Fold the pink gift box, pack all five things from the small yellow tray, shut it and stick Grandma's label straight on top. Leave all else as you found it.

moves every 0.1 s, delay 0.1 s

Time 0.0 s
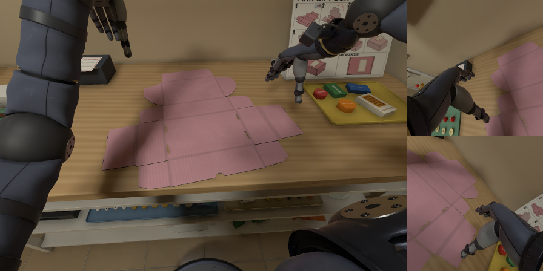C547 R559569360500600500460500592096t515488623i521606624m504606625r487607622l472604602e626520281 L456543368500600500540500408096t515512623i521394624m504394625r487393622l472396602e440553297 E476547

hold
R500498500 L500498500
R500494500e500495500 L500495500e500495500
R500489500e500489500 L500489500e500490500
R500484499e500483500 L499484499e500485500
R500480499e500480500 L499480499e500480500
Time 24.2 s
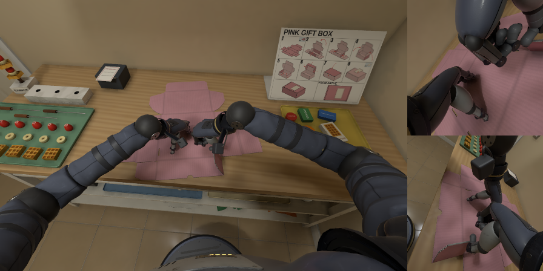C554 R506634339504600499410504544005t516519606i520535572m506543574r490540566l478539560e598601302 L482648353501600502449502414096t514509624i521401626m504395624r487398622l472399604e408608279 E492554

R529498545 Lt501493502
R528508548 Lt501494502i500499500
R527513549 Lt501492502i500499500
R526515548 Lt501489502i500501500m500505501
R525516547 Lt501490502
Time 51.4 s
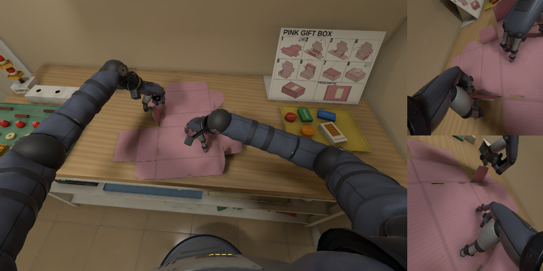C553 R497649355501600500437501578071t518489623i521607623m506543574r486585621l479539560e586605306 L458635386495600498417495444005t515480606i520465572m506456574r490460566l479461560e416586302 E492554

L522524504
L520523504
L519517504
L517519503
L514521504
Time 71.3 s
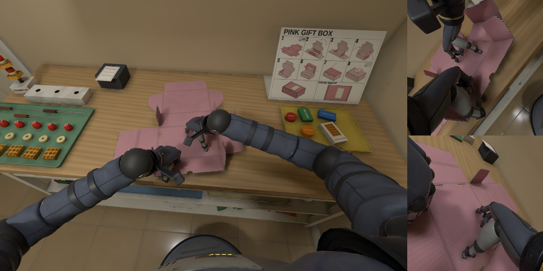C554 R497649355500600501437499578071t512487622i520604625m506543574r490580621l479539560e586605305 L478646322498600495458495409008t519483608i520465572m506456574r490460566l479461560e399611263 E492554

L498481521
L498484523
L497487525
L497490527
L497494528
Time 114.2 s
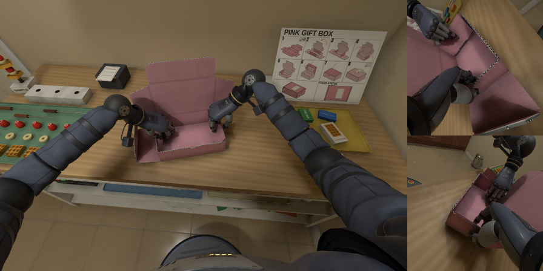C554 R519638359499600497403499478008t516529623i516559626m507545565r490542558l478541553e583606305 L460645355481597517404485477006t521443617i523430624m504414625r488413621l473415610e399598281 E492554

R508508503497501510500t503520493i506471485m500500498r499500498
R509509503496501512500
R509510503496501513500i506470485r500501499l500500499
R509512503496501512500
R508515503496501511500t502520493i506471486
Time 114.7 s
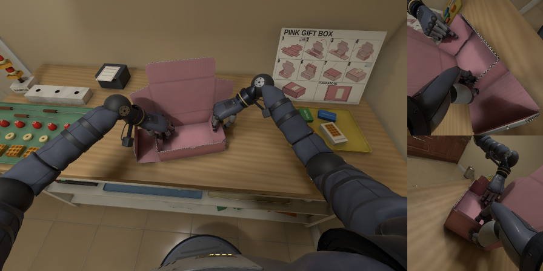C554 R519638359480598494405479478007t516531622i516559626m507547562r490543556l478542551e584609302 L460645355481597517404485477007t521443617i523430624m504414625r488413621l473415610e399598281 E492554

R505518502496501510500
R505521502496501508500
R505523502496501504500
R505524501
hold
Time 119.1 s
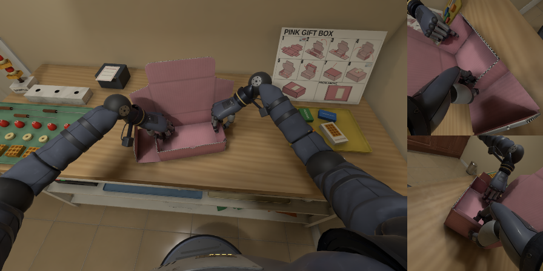C554 R519638359490599496403490478004t516531623i520554625m507545562r490541560l479540554e584608303 L460645355481597517404485477007t521443617i523430624m504414625r488413621l473415610e399597281 E492554

hold
Rt501514496r499501498l500501498
hold
hold
Rr500502499l500501499 L498507501t500491494i499509498l500499500
L498506501t499500500i500501500l500499500
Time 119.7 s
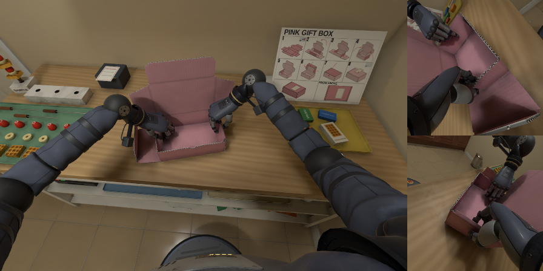C554 R519638359499600497402499478004t516530623i521553625m507545563r490542556l478541551e583606305 L460645355481597517404485477007t521443617i523430624m504414625r488413621l473415610e399597281 E492554

L499505501t500502500i500499500m500498500r500498500
L500503500t500502500i500498500m500497500r500497500l500498499
L504500492499499502500m500499500r500499500l500501500
R504507500500500499500 L509498482500498503500i500499500m500503500r500503500l500502500
L510498478500499503500m500506500r500506500l500502500
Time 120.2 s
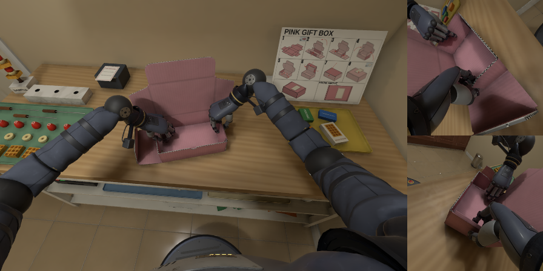C554 R519639359500600497402499478003t517530623i521551624m507545562r490543556l478542550e583606304 L460645351479596516404483476012t521446617i523427624m504412625r488411621l474417611e399597280 E492554

Rt501515495i499486494 L509498480499499502500i500501500m500507500r500507500l500504500
L506500488i500503500m500507500r500507500l499503499
Li500504500m500507500r500506500l499503499
Rt503517495i499488494 Lt501500500m500507500r500506500l500506499
Li500502500m500506500r500506500l500504499
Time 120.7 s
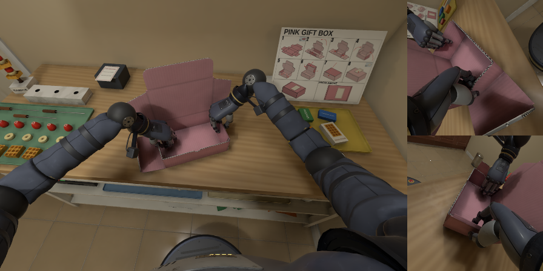C554 R519639359500600498402500478003t516529623i520550624m507545562r490543556l478542550e583606304 L463644344476596515405480475005t521446617i523431624m504422625r488421621l473425611e397598277 E492554

Lm500504500r500505500l500505499
hold
Lt500504503i499499501r500501500l499499499
Lt495515507i498501501m500505500r500505500l499503499
Ll499505499
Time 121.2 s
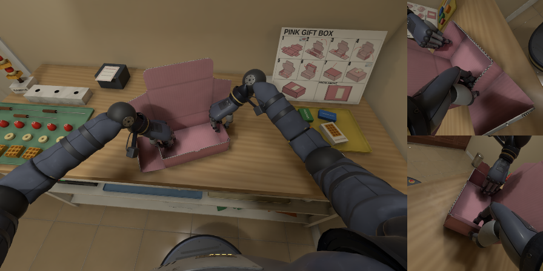C554 R519639359500600497402500478003t515529623i518550623m506545562r490543556l478542550e583606304 L463644345476596515405480475005t520449619i523431625m504428625r488427621l473430610e397598278 E492554

Lt496508504i499503501m500505500r500505500
Ri501489495 Lt498501501i500504500m500505500r500505500l500505500
L500500501t499498500i500505500m500505500r500505500l500504500
Lt499497500i500506500m500505500r500505500l500504500
Lt500497500m500505500r500505500l500505500
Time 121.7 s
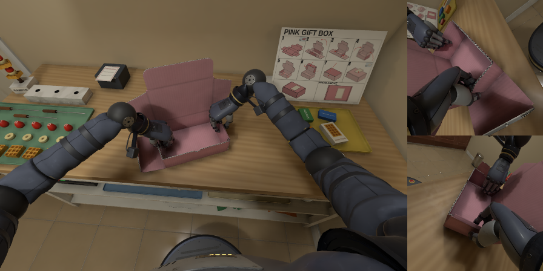C554 R519639359500600497402500478003t515529623i517550623m506545562r490543556l478542550e583606305 L463644344476596515405480475008t515459624i521437625m504436625r488436622l472438609e397598278 E492554

Li500505500m500505500r500505500l500505500
Li500506500m500505500r500505500l500505500
Li500506500m500505500r500505500l500505500
Lt500501500i500500499m500506500r500505500
Lm500503500r500505500
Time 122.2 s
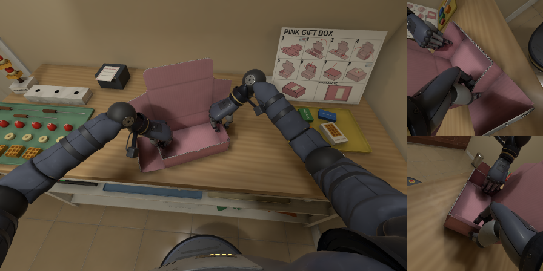C554 R519639359500600497402500478003t515529623i517550623m506545562r490543556l478542550e583606305 L463644344476596515405480475000t515458625i521443626m504443626r488443622l472445609e397598278 E492554

Lt501488495i499507497m500502498r500506500l501502500
Lt502476490i499514496m500504497
Lt502482493i499510498m500503498r500503499
Rt503518495i502490496 Lt502481492i499510497m500505497r501505498
Lt503480491i499509496m501507497r501506497
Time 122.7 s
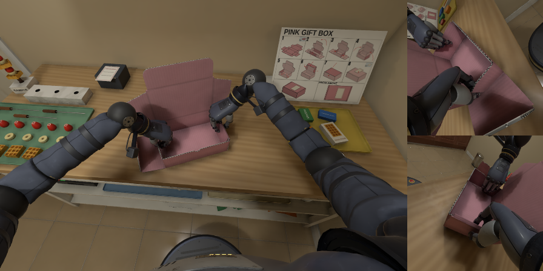C554 R519639359500600498402500478003t515529623i518550624m507545562r490543556l478542550e583606305 L463644344476596515405480476000t515456624i521447625m504444625r487447622l473448609e397598278 E492554

Lt504477489i499511495m501508496
Lt504475487i499512494r501506497
Lt504473486i498513494m500508496
hold
Lt504474487
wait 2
L499503501
L499506501
L499508501
L498510501
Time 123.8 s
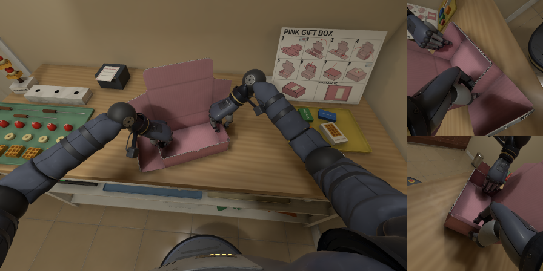C554 R519639359500600498402500478003t515530623i518550624m506545562r490543556l478542550e583606305 L464644344477596515405481476000t514456623i519447625m503444625r487447622l473448609e397599278 E492554

L498512501
L498513501
L497514501t505473486i501514494r501504499
hold
hold
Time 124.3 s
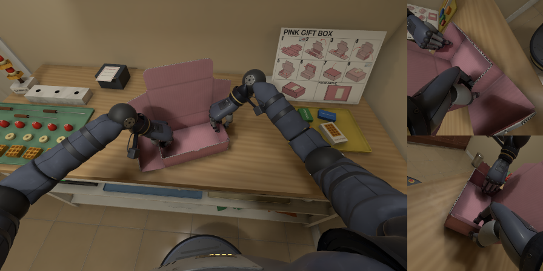C554 R519639359500600498402500478003t514530623i518551624m506545562r490543556l478542550e583606305 L464645345477596516405481476000t514456623i520447625m503445624r487448621l473448609e397599278 E492554

hold
hold
R504507503t504520492i502486493
R507506505499501500500t504525490i503481490
Rt504525490
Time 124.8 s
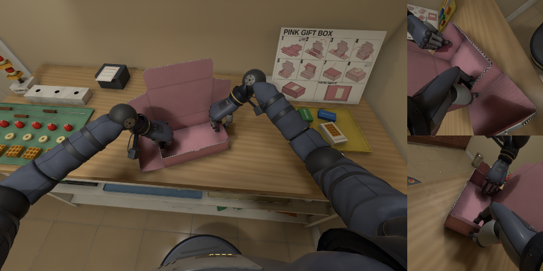C554 R519639359500600498402499478003t514530623i518551624m506546562r490543556l478542550e583606305 L464645345477596517405481476000t513454623i523452623m503443624r488447622l473448609e397599278 E492554

Rt504527490i504476489
hold
hold
Ri504476487
R505507504498501500500
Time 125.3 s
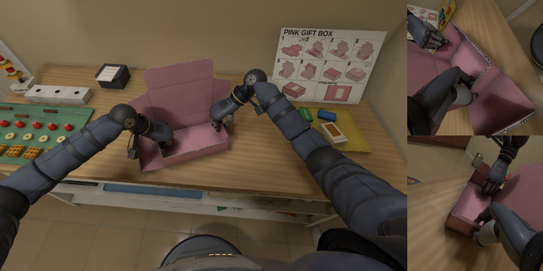C554 R520639359500600498402499478001t514533623i517551625m506546562r490543556l478542550e583606305 L464645345477596517405481476000t513454623i523452623m503443624r488447622l473448609e397599278 E492554

R506507505498501505500
R507507505497502509500
R509508505496502512500
R509509505496501513500
R509511505496501512500t504524490i505474485m500498500
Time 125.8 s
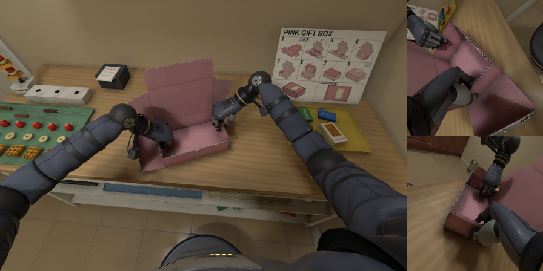C554 R520638360488599495403487479001t514532623i518550625m506547562r490543556l478542550e585608304 L464645346477596517405481476000t513454623i523452623m503443624r487447622l473448609e398599278 E492554

R509513505496502511500
R507517504496502511500
R506520504496502509500
R506522504496501505500
R506523504496501502500m500498500
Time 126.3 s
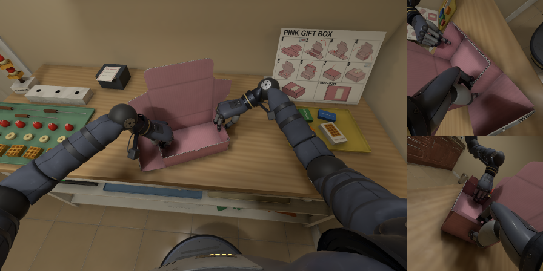C553 R520638360469595493408468480003t515531623i517549624m506548564r490543556l478542550e585610301 L464645346477596517405481476000t513454623i523452623m503443624r487446622l473448609e398599279 E492554

hold
hold
Rt502522492i504479488m500500501
Rt498482500i502503500l501500500
Rt497480500
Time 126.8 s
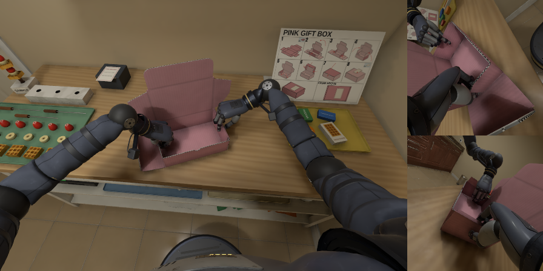C553 R521638361467594493408466479003t515531623i517549624m506549564r490543556l478542550e584611301 L464645346477596517405481476000t513454623i523452623m503443624r487446622l473448609e398599279 E492554

Rt498479501
R505523503t499490500i500501500
Rt500499500i501500500
Rt500504500i501501500m500499500
hold
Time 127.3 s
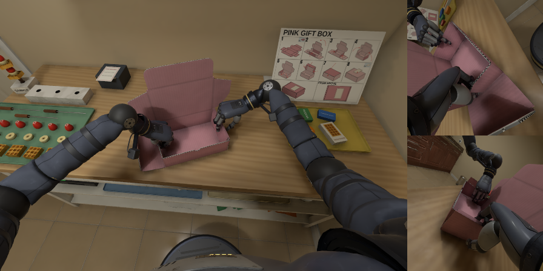C553 R521638361465594493409465480026t512512623i519555625m506550565r490543556l479542551e584611301 L464645346477596517405481476000t513454623i523452623m503443624r487446622l473448609e398599279 E492554

Rt500503500i501501500
Ri501501500
Rt500501500i501501500
Ri501501500
Ri501501500
